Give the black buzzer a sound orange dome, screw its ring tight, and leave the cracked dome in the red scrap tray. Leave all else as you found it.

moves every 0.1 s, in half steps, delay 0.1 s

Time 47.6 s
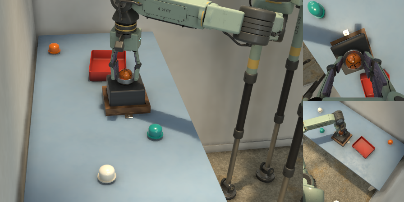C533 R482667538500600500400500502055e566609506

R500500500500384500500e500502500
R498500500500394500500
R498500500500428500500
hold
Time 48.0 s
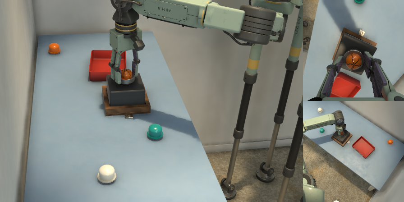C533 R482667538500600500423500437055e566609506

hold
hold
R500500500500506500515
R500500500500516500513
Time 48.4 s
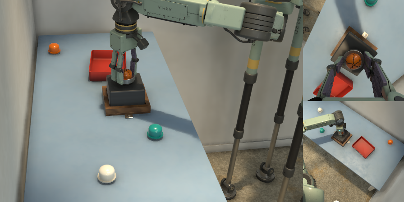C533 R482667538500600500431500428055e566608507

R500500500500536500500
R500500500500558500500
R500500500500582500500e493526493
R500500500500600500500
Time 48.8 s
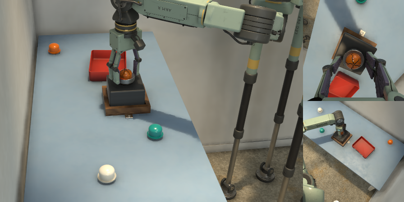C533 R482667538500600500416500446068e566609506

R500500500500608500500
R500502500500606500500
R500500500500608500500
R500502500500610500500
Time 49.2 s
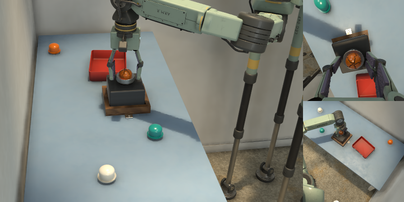C533 R482667538500600500403500526068e565616504

R500500500500608502500
R500500502500606502500
R500500500500606500500e494526497
R500500500500608500500
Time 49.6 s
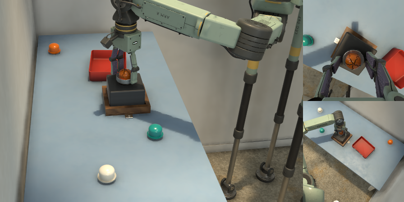C533 R482667538500600500449500586068e564621503

R500502500500608500500e496504500
R500500500498606500500e502486502
R500500500500608500500
R500500500500606500500
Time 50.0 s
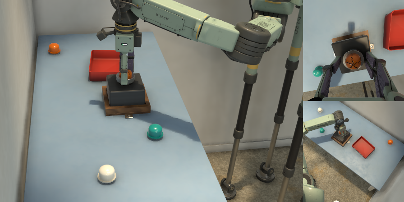C533 R482667538500600500524500597068e564621503

R500500500500608500500e502498500
R500500500500608502500e504486502
R500498500500608500500
R500500500500608500500
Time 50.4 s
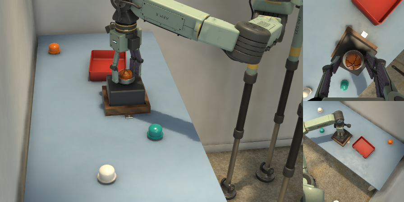C533 R482667538500600500585500553068e564621503

R498500500500608500500e498512498
R500500500500606500500e502490502
R500500500500608500500
R500500500500608500500
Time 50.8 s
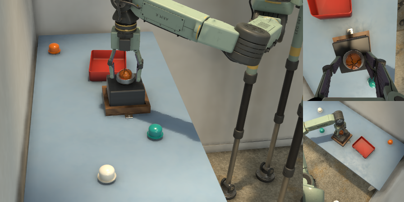C533 R482667538500600500598500478068e564621503

R500500500500608500500
R500500500500604500500e502488502
R500500500500590500500
R500500500500568500475e500490502
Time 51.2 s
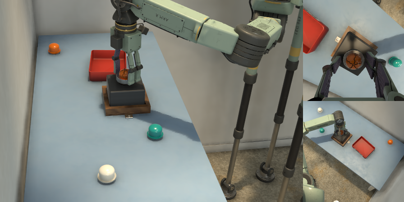C533 R482667538500600500556500417068e564621503

R500502500500538500500
R500500500500510500500
R500500500500480500500
R500500500500458500500
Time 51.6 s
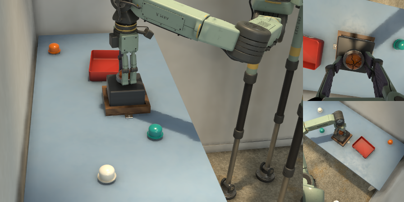C533 R482667538500600500537500407056e564620503

R500500500500428500500
R500500500500402500500
R500500500500388500500
R500500500500386500500
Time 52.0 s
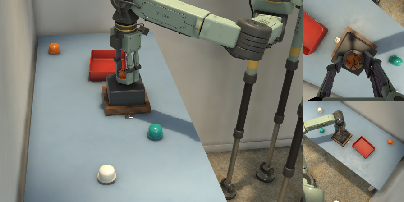C533 R482667538500600500574500433055e564618504

R500500500500388500500
R500500500500386500500
R500500500500388500500
R500500500500388500500
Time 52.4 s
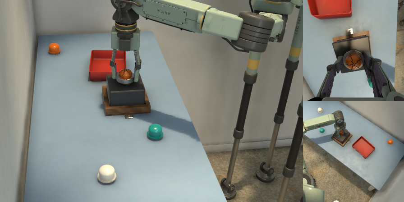C533 R482667538500600500600500508055e565613505

R500500500500388500500e502488504
R500500500500388500500e500500500
R500500500500386500500
R500500500500388500500e500504498
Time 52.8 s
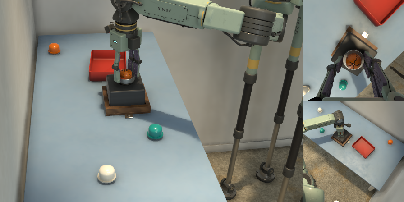C533 R482667538500600500556500583055e566609506

R500500500500386500500
R500500500500388500500e500494502
R500500500500390500500e500504498
R500500500500388500500e500504498
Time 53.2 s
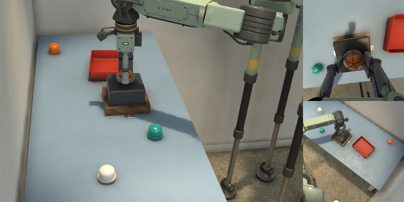C533 R482666538500600500477500597055e566609506

R500500500500388500500e500496502
R498500500500386500500e500504500
R498500500500388500500
R498500500500388500500e500504498
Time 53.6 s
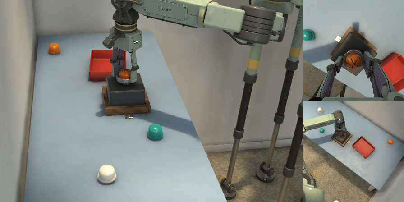C533 R482666538500600500414500552055e566609506

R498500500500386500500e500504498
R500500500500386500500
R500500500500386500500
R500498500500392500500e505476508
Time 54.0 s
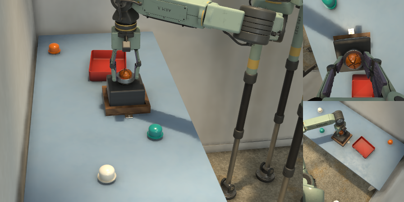C533 R482666538500600500404500473055e567607507

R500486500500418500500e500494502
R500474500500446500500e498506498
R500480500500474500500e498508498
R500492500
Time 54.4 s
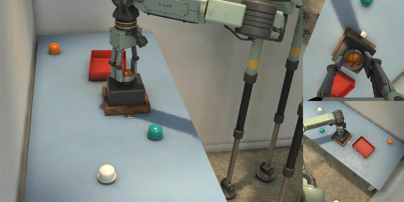C533 R482663538500600500430500428056e567607507

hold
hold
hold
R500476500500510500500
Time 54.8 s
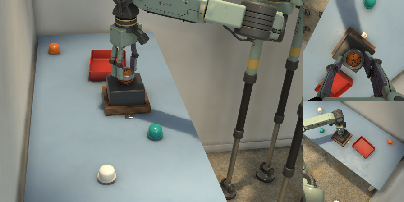C533 R482663538500600500431500427056e566607507

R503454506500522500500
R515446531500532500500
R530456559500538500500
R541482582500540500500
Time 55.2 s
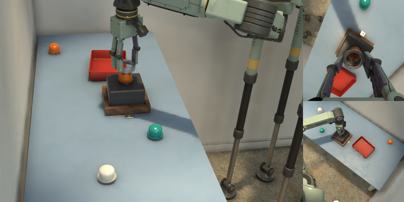C533 R484654542500600500420499440055e567603508

R546506596500542498500
R546530596502540498500
R546546592502540498500e483522496
R543562582502540500500
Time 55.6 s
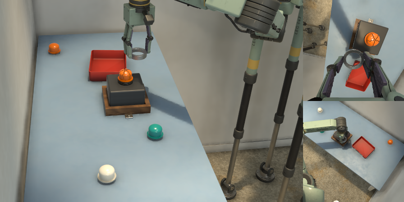C533 R493657561500600499406500466055e566604509

R536570571502540500500
R528574555502540500500
R518576540500540500500
R511572525500540500500
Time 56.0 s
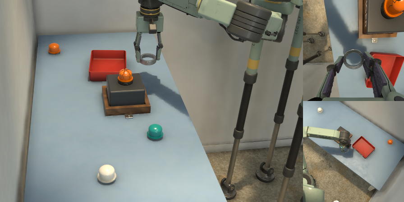C533 R500671574500600500400500494055e561611508

R507566513500540500500
R505554506502534500500
R502542502502526500500e493536493
R500532500500516500500
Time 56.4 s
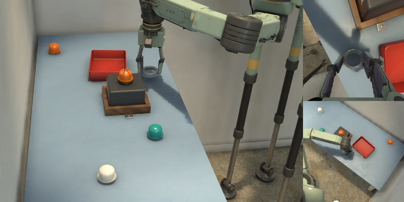C533 R502684577500600500402500520055e558618507

R500524500
R500514500
R500506500500498500517
R500506498
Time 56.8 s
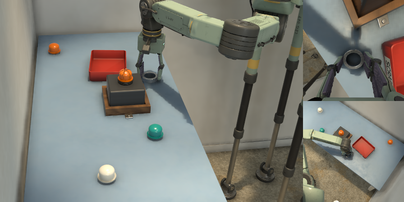C533 R502688577499600500403500525055e558620506

hold
hold
hold
hold
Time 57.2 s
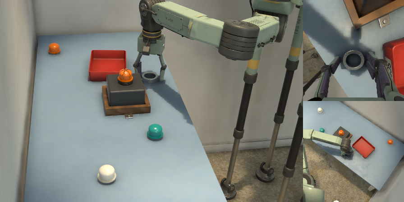C533 R502689577500600500403500525072e558621506

hold
hold
R500488500
R500476500500502502491
R500464498498510504500
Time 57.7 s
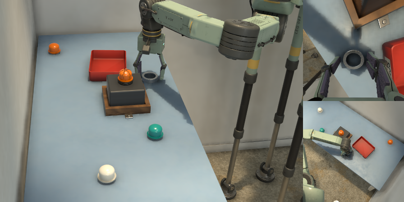C533 R501687577500600500403500525072e558620506

R498458496495518509500
R495450486493524513500
R491446475492528515500
R488446463490530515500
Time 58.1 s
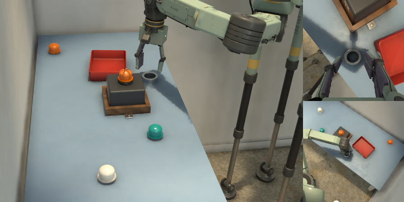C533 R501676574491600496409493540063e563615506

R485450457490532515500
R485454453488532515500
R485456449488530515500
R482460448486530516500
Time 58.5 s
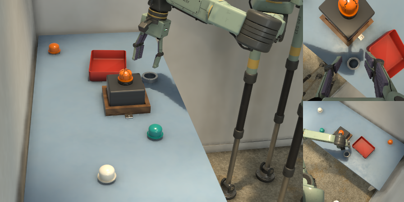C533 R497666565479597492421488561063e571612503

R482462446485530514500
R482464442483530514500e543508485
R480466442483528514500e539514486
R480470444481528514500e537510488
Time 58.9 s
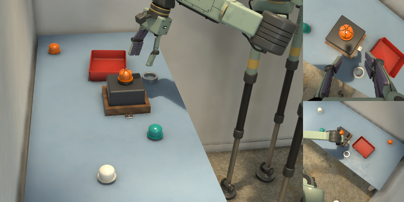C533 R493658553467593487438488577063e580614500

R480474446481528514500
R481482452479528512500
R479488458479528512500
R483500470481524510500
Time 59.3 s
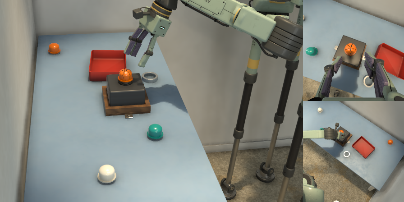C533 R489654543455588482456495590063e587615498

R486508481485518510500
R491508491490510505500
R496502496496504502500
hold
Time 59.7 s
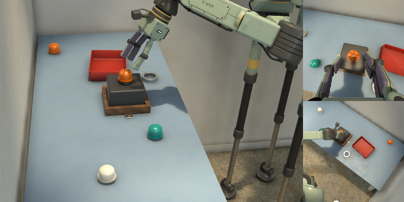C533 R487655540450585480464500593063e588617497

hold
R492514497
R483526492
R481532490
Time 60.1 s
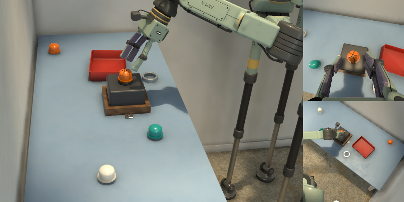C533 R486658539450584480464500593063e588618497

R483530492
R487522495
R492516497
hold
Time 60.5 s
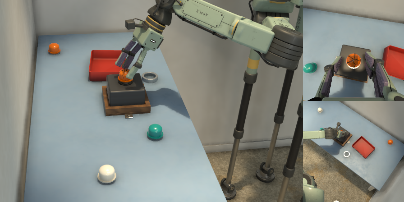C533 R483663538450584480464500593063e586620497

R498502500
hold
R500500500500500500465
hold
R500502500
